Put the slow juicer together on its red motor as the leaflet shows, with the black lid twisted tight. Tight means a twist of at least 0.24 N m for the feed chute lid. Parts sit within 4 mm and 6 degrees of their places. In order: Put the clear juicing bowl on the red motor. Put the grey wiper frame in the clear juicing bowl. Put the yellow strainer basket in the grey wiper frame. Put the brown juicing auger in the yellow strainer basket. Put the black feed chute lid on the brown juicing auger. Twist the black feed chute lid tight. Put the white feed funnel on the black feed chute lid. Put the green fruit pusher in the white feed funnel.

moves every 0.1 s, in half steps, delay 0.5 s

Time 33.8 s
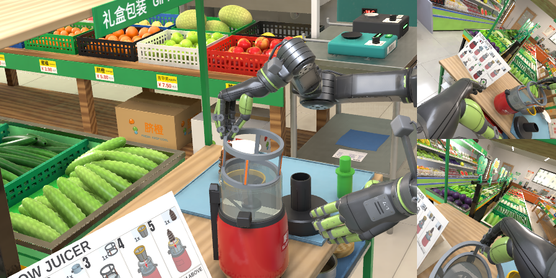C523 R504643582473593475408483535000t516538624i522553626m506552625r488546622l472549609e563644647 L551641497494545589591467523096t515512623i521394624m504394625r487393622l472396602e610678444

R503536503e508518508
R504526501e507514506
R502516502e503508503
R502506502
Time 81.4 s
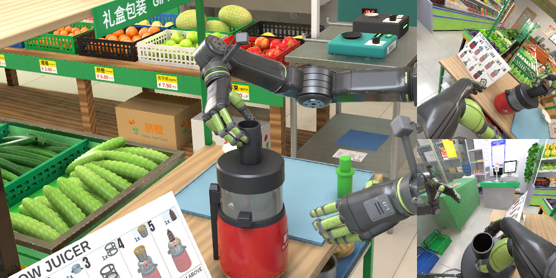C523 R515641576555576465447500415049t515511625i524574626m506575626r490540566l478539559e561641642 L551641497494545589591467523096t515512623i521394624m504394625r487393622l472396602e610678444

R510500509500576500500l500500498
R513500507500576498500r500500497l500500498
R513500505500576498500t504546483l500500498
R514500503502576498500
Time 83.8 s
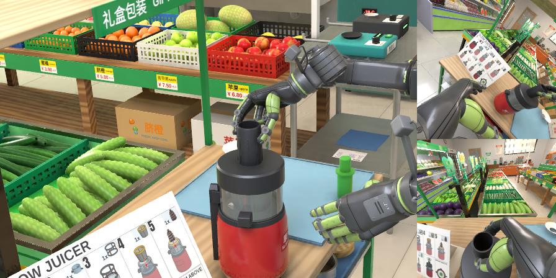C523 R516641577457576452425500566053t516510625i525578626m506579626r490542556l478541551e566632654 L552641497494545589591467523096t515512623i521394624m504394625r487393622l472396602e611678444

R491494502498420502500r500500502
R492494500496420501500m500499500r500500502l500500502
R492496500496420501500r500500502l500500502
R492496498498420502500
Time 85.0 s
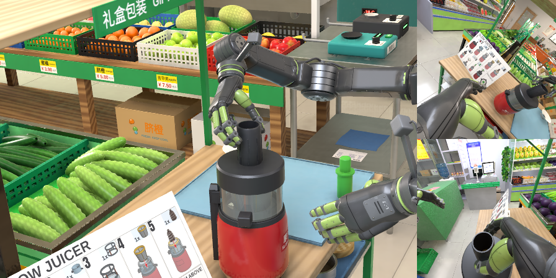C523 R515641576552576461440500420063t515508624i524586625m506585625r490541566l478539559e563638648 L551641497494545589591467523096t515512623i521394624m504394625r487393622l472396602e610678444

hold
hold
R503500503502502502500t500506500i500494500m500495500
R503498503500504502500
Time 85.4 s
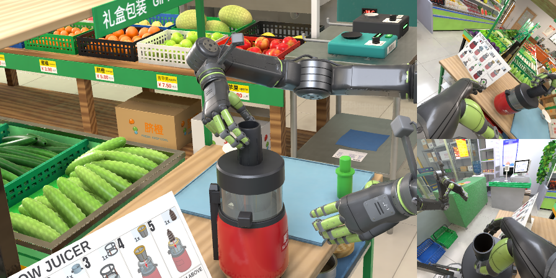C523 R515641576561576476464500407063t515508624i524586625m506585625r490540566l478539559e559632636 L551641497494545589591467523096t515512623i521394624m504394625r487393622l472396602e610678444

R503498503500504500500t500506500m500495500
R502498502500504500500t500505500i500495500m501495500
R503498503500504500500i500495500m501495500
R503498503500506500500t500499500i500495500m500495500
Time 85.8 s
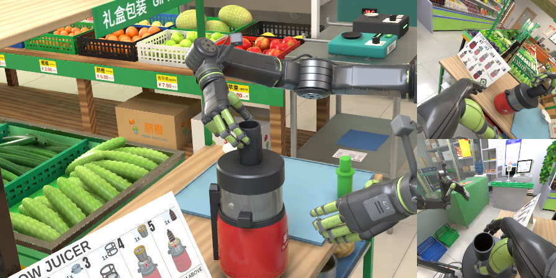C523 R515641576561576477465500407061t515509624i524585625m506585625r490540566l478539559e559631635 L551641497494545589591467523096t515512623i521394624m504394625r487393622l472396602e610678444

R503498503500508500500i500495500m500498500
R503498505500514500500t500509499i499497500m500496499r500500499
R504498509500524500500t502528495i498489498m500488496r500500497l501500498
R504500511500536500500t504543487i497481495m499480493
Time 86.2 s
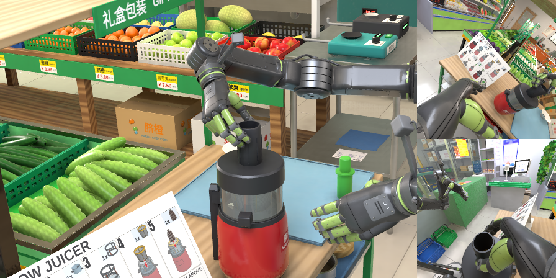C523 R515641576560576475462500408049t515514624i524577625m507578625r490540566l478539559e559632637 L552641497494545589591467523096t515512623i521394624m504394625r487393622l472396602e610678444

R504500511500552500500t505545485i498477494m499478492r500500497l501501497e538526578
R506498512500566500500t505545483i497475493m499475491r500500497e548522589
R508498512500566500500r500500497l501500498e549514581
R508498510500560500500i497475493r500500497l500500498e540502560
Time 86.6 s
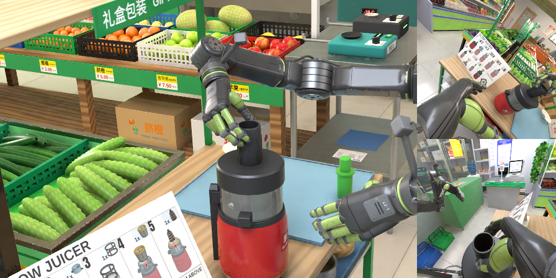C523 R515641576558576470454500411047t515514624i524575625m507576625r490540566l478539559e560634640 L551641497494545589591467523096t515512623i521394624m504394625r487393622l472396602e610678444

R506500508500556500500r500500497l500500498e536496549
R506500508500554500500e533490542
R508500508500554500500r500501497l500501498
R508498508500554498500
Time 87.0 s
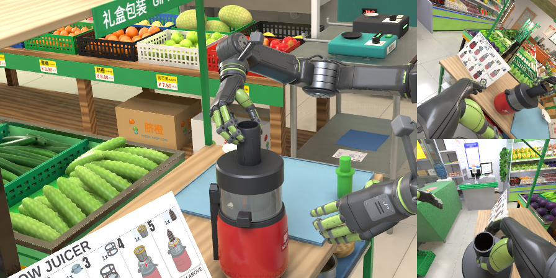C523 R515641577538576448420500440043t515517624i524575625m507576625r490540562l479540556e569639659 L552641497494545589591467523096t515512623i521394624m504394625r487393622l472396602e610678444

R509500506500554498500
R509500504500556500500r500501499l500501498
R509500504502556500500
R507500504502554500500
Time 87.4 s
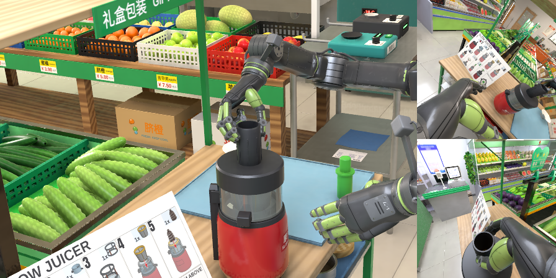C523 R515641577518576438404500472043t516517624i525575625m507576625r490540559l479540554e575638667 L552641497494545589591467523096t515512623i521394624m504394625r487393622l472396602e611678444

R505500505500542500500m498474490r499501499
R503498503500500500500
R501498504
hold
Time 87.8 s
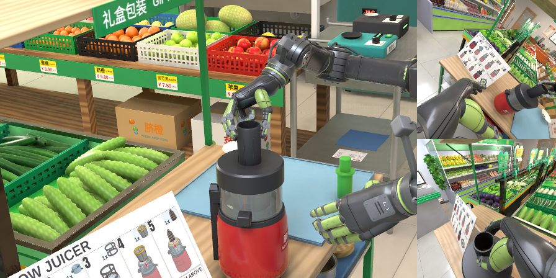C523 R516641577493576436401500511043t514518624i525575625m508577625r490541557l478541551e577635670 L552641497494545589591467523096t515512623i521394624m504394625r487393622l472396602e611678444

hold
hold
hold
R503498503500506500500
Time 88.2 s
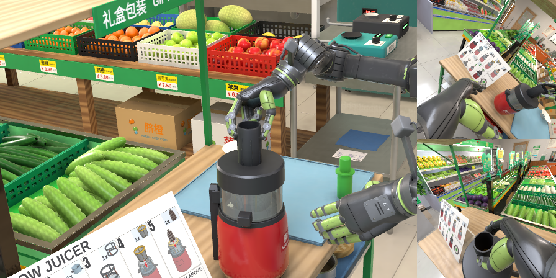C523 R516641577484576437403500525043t515518624i525575626m507577625r490542556l478542551e575633668 L551641497494545589591467523096t515512623i521394624m504394625r487393622l472396602e611678444

R503498503500514500500
R505498503500516500500
R505498503500516500500t507544483r500501500
R505498505500518500500
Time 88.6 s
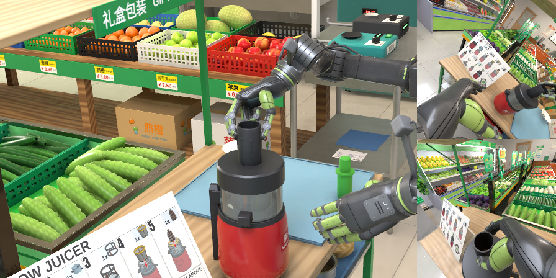C523 R516641577484576437403500525043t515518624i525575625m507576625r490542556l478542551e576633668 L551641497494545589591467523096t515512623i521394624m504394625r487393622l472396602e611678444

R505498505500518502500
R503498505502512502500
R503498505t510544483i496474492m497473490
hold
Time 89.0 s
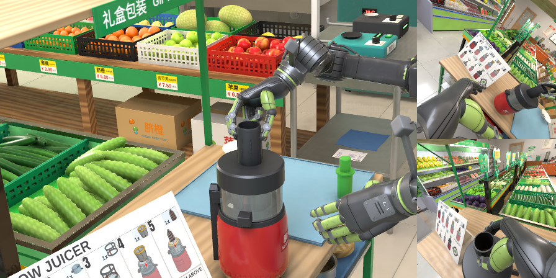C523 R516641577479576439405500532043t513518624i525575626m508577625r490542556l478542551e574633667 L551641497494545589591467523096t515512623i521394624m504394625r487393622l472396602e611678444

hold
Rt506523495i497487497m500486496
R503498507t501500500i500501500m501500500
R503496505t500498500i500502500m501502500
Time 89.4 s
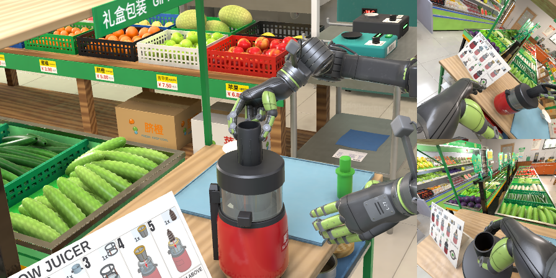C523 R516641576475576441408500540043t512518624i525575626m508577626r490543556l478542551e573632665 L552641497494545589591467523096t515512623i521394624m504394625r487393622l472396602e611678444

R503494505t500496500i500504500m500504500
R503484503t501490499i500509499m500509499r500499502l500499501
R503468503t502489500i499511499m499510499r500499504l501498505
R506440510t502493500i499507499m499504499l500499504
R510418521t502499501i499501500m499499500r500499506l501498504e507454506
R520426550503502503500l500499505e525460526
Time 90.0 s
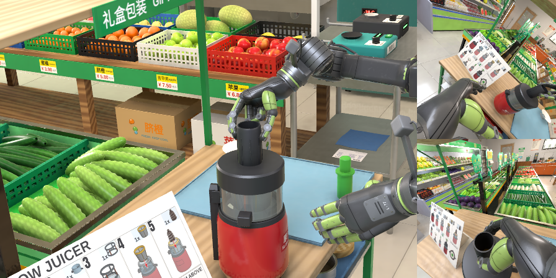C523 R516641577474576441408500540048t512515624i526577626m507579626r490543556l478542551e573632665 L552641497494545589591467523096t515512623i521394624m504394625r487393622l472396602e611678444

R527452578507504504500t501502500r500499505e543478547
R532496595511504505500i499499500r500500502
R533528598511504507500t500501500r500500502
R532554593511504505500
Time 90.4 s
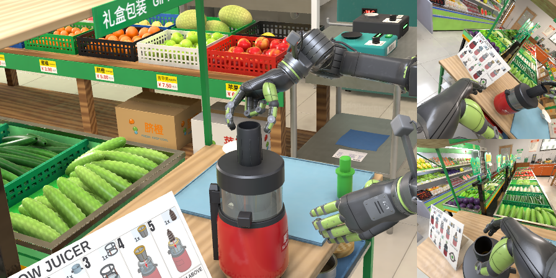C523 R516634578473576441409499541067t514506624i525587625m507588625r490542560l478540554e572628664 L551641497494545589591467523096t515512623i521394624m504394625r487393622l472396602e611678444

R529562589511506505500
R528564586511504505500
R528562586509504504500
R527562588509504504500
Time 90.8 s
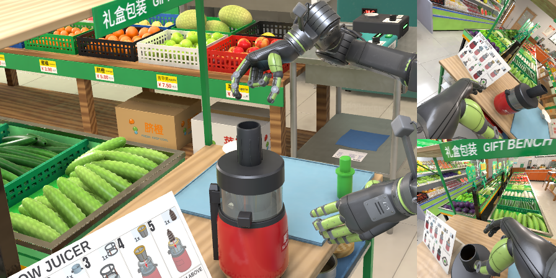C523 R521625592469579446410495543063t515508624i524586625m506585625r490541565l478539559e581623673 L552641497494545589591467523096t515512623i521394624m504394625r487393622l472396602e611678445

R525564590511504505500
R522562593511506505500
R518560592513506507500
R516560592518508510500
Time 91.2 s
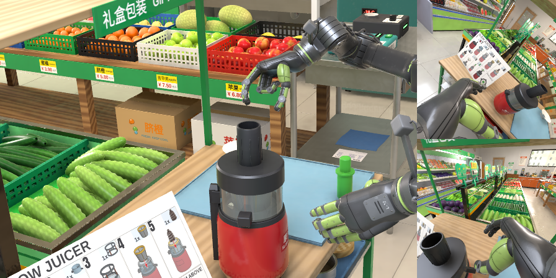C523 R527639614464582455412487546062t515508624i524585625m506585626r490541566l478539559e604633689 L551641497494545589591467523096t515512623i521394624m504394625r487393622l472396602e611678445

R514560591526512512500
R510558591528512512500
R506556592530512513500
R504558593530514513500
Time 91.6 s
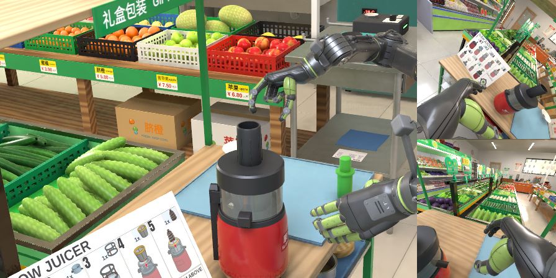C523 R530652631460583461414481547062t515508624i524585625m506585626r490541566l478539559e622634694 L552641498494545589591467523096t515512623i521394624m504394625r487393622l472396602e611678445

R504558591530514513500
R504560591529512515500
R506562590529512515500
R509566588530514513500
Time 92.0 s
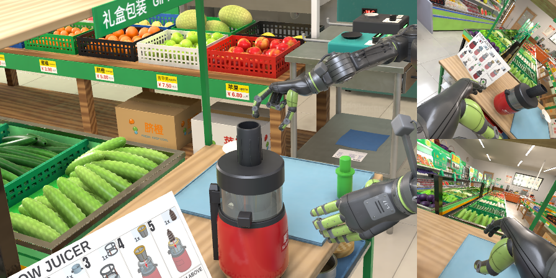C523 R532665651451584478420466549062t515508624i524585625m506585626r490541566l478539559e639631695 L552641498494545589591467523096t515512623i521394624m504394625r487393622l472396602e611678445

R510566584530512513500
R510568582530512513500
R512570581529512515500
R514570573527512514500
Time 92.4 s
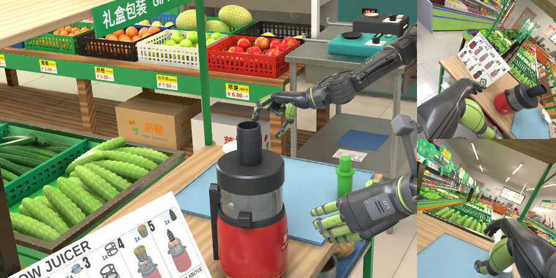C523 R532678672441581501429448547062t515508624i524585625m506585626r490541566l478539559e643630695 L552641498494545589591467523096t515512623i521394624m504394625r487393622l472396602e611678445

R514562565526510512500
R510544545521508509500
R506526526513506505500
R505512513
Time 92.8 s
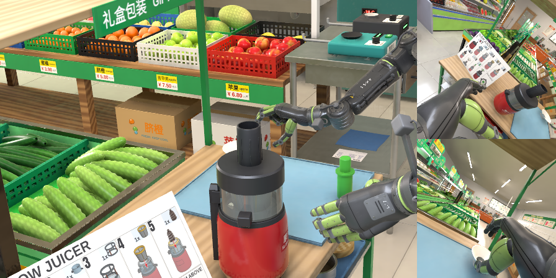C523 R533694694434571525440430539062t515508624i524585625m506585626r490541566l478539559e638636695 L552641498494545589591467523096t515512623i521394624m504394625r487393622l472396602e611678445

hold
R502498500
hold
hold
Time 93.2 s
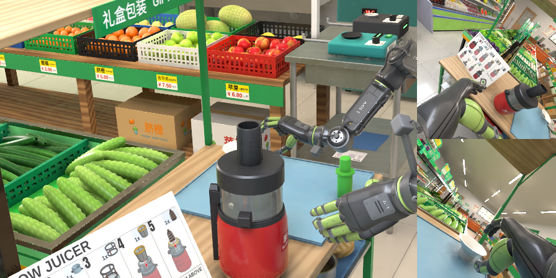C523 R535706707430560540449420531062t515508624i524585625m506585626r490541566l478539559e632643694 L552641498494545589591467523096t515512623i521394624m504394625r487393622l472396602e611678445

hold
hold
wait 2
R499498496e494498501
Re494496501
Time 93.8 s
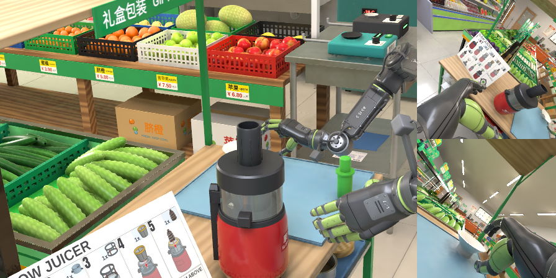C523 R536707708431559541449419530062t515508624i524585625m506585626r490541566l478539559e632644694 L552641498494545589591467523096t515512623i521394624m504394625r487393622l472396602e611678445

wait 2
R492502498t500502500i500497500m500497500
R484510498t500505500i500494500m500495500
R474518498m500495500
R469522499t500505500i500495500m500495500
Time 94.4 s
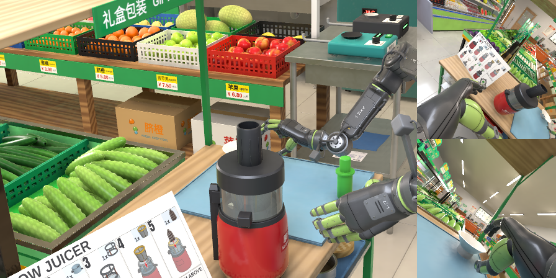C523 R535707708431559541449419530062t515508624i524585625m506585626r490541566l478539559e631644694 L552641498494545589591467523096t515512623i521394624m504394625r487393622l472396602e611678444

R473518502t500504500i500495500m500495500
R481514504t500504500m500495500
R486512507t500504500i500495500m500494500
R486512507t500504500i500496500m500494500
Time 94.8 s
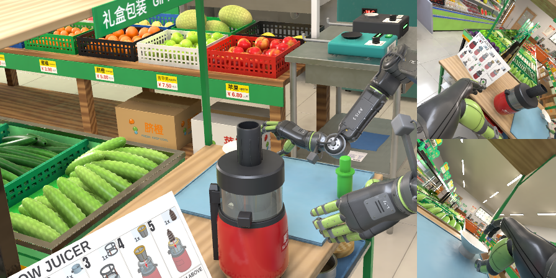C523 R532710707431559541449419530054t515512624i524580625m506581626r490541566l478539559e628646694 L552641498494545589591467523096t515512623i521394624m504394625r487393622l472396602e611678444

R486508507t500504500i500496500m500494500
R489508504t500504500i500496500m500494500
R495502503t500504500i500496500m500494500
Rt500504500i500496500m500494500
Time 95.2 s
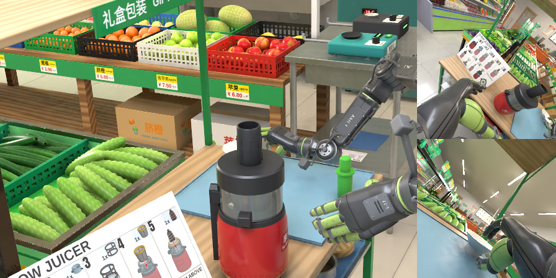C523 R527714708431559541449419530044t515516624i524575625m506575626r490541566l478539559e624650692 L552641498494545589591467523096t515512623i521394624m504394625r487393622l472396602e611678444

Rt500505500i500496500m500494500
Rt500505500i500496501m500494500
Rt500505500i500496501m500494500
Rt500505500i500495500m500494500
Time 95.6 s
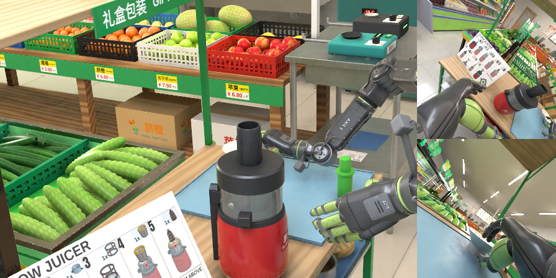C523 R524716710431559541449419530033t515521624i523570625m506568626r490541566l478539559e622652691 L552641498494545589591467523096t515512623i521394624m504394625r487393622l472396602e611678444

Rt500505500i500493500m500494500
Rt500505500i500493500m500494500
Rt500505500i500494500m500494500
Rt500505500i500493500
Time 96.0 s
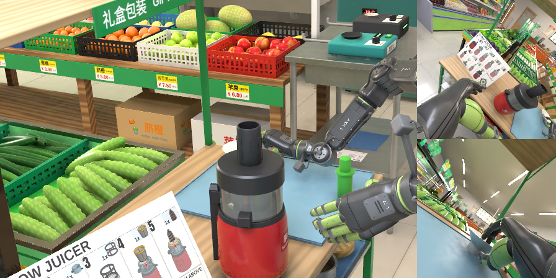C523 R524716710431559541449419530023t515525624i524566626m506561626r490541566l478539559e622652691 L552641498494545589591467523096t515512623i521394624m504394625r487393622l472396602e611678444

Rt499505500i500493500
Rt499505500i500494499
Rt500505500i500496499m500499499
hold
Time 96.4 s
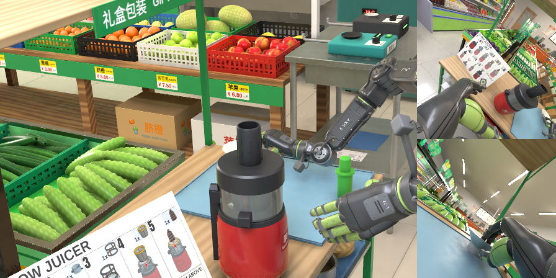C523 R524716710431559541449419530008t516532625i524558626m506553626r490541566l478539559e622652691 L552641498494545589591467523096t515512623i521394624m504394625r487393622l472396602e611678444

Rt502517494i498491497m499491496r500500499l501500499
Rt504531484i495482492m498484490r500500497l501501498
R502496498t506542473i492476487m498478485l501501497
R502484498500498502500t506541474r500500497
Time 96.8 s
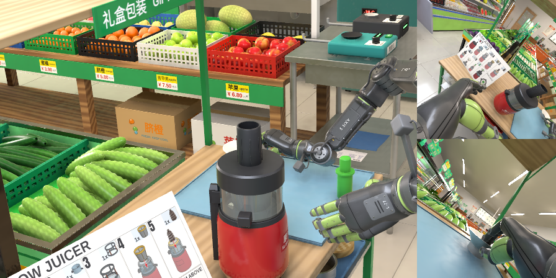C523 R524716710431559541449419530000t515536625i524552626m506551626r490541566l478539559e622652691 L552641498494545589591467523096t515512623i521394624m504394625r487393622l472396602e611678444

R502466498500494502500i493476487m497479486r500500497l501500498
R503436497500488500500i493477488l500500498
R502410490500482502500r500500497l500500498
R505396479500478502500
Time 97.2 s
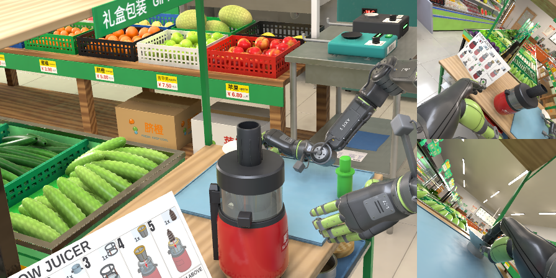C523 R524716710431559541449419530000t515539624i523551626m506550625r490541564l479539558e622652691 L552641498494545589591467523096t515512623i521394624m504394625r487393622l472396602e611678444

R504394466500476502500r500501497l500501498
R502396453500476502500
R501402443499476504500
R500410434499476504500r500501498l500501498
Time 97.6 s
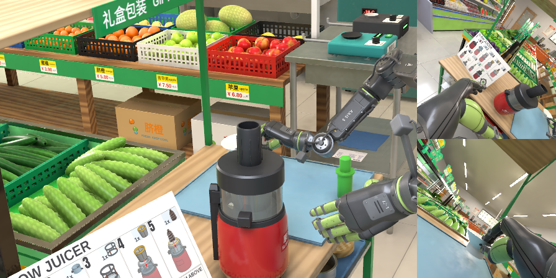C523 R524706709428559537448419527000t515540624i524550626m507550625r490541561l479540555e626648693 L551641498494545589591467523096t515512623i521394624m504394625r487393622l472396602e611678444

R500416426500476502500
R500420420500478502500
R499426414500478502500
R498432409499478504500
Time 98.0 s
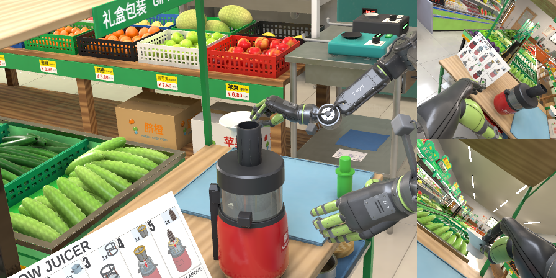C523 R524684700422558524445418518000t515540624i524550626m507550625r490541558l478541553e637636695 L552641498494545589591467523096t515512623i521394624m504394625r487393622l472396602e611678444

R498436407499478504500
R498436407500478502500e504502501
R498434407500478502500e498508502
R498434407500478502500
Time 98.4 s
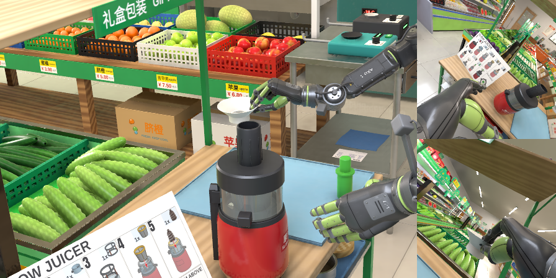C523 R525667684418556511444417509000t515540624i524550626m507550625r490542557l478542551e644630695 L552641498494545589591467523096t515512623i521394624m504394625r487393622l472396602e611678444

R498436407500478502500
R498436407499478504500
R497434405499478504500
R497434405500478502500
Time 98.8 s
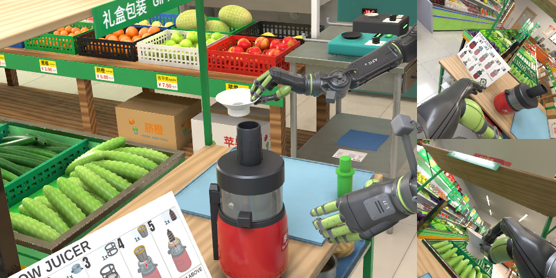C523 R524651661417555496445416499000t515540624i524550626m507550625r490542556l478542551e646629695 L552641498494545589591467523096t515512623i521394624m504394625r487393622l472396602e611678444

R499436405500478502500
R498436407499478504500
R499438405499478504500e425506495
R497442403500478502500e418498492
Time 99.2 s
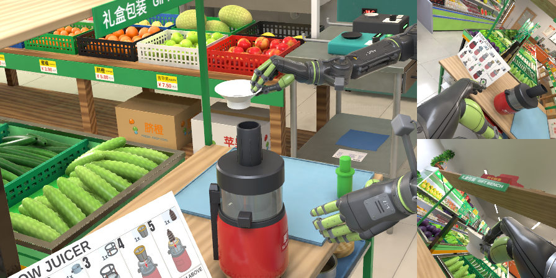C523 R524638641417553482447416490000t515540624i524550626m507550625r490542556l478542551e640631695 L552641498494545589591467523096t515512623i521394624m504394625r487393622l472396602e611678444

R498450401500476502500e415494485
R499464397500474502500e413496478
R499476395500474502500e414500474
R498502399500476502500e417514469
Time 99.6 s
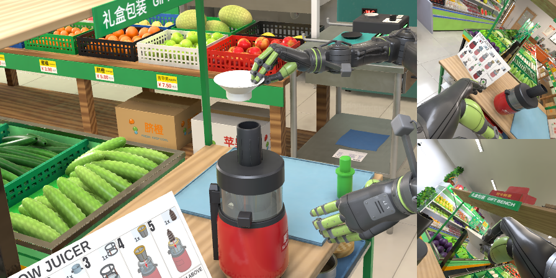C523 R524624620420552469451415482000t515540624i524550626m507550625r490542556l478542551e626634695 L552641498494545589591467523096t515512623i521394624m504394625r487393622l472396602e611678444

R499522414499478504500e435522471
R501528441500482502500e458528478
R503520470500490502500e478522487
R503516488e489516493
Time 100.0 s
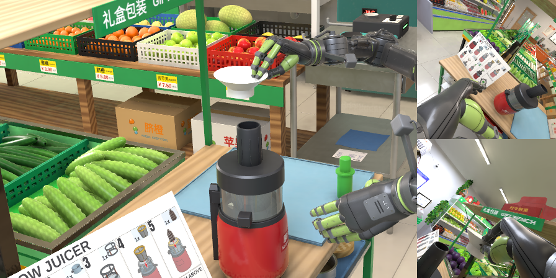C523 R524617600426552457455414474000t515540624i524550626m507550625r490542556l478542551e612633692 L552641498494545589591467523096t515512623i521394624m504394625r487393622l472396602e611678444

R503504497498498502500e497504497
hold
hold
hold
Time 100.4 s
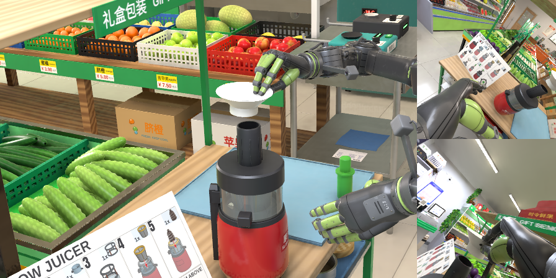C523 R524622583433551446461414468000t515540624i524550626m507550625r490542556l478542551e597638685 L551641497494545589591467523096t515512623i521394624m504394625r487393622l472396602e611679444

hold
hold
R504498501
hold
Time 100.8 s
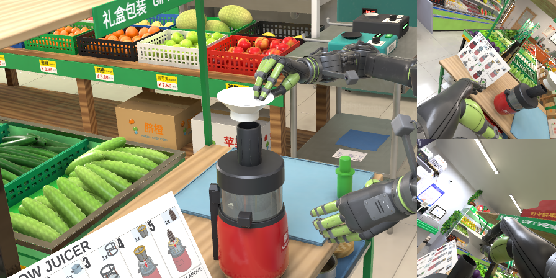C523 R524622583433550445461413468000t515540624i524550626m507550625r490542556l478542551e597638685 L552641497494545589591467523096t515512623i521394624m504394625r487393622l472396602e611678444

R508500502501500496500
R511504505500500492500
R511514505500500492500
R510524502499500494500
R506528501
R502524500
R502516500
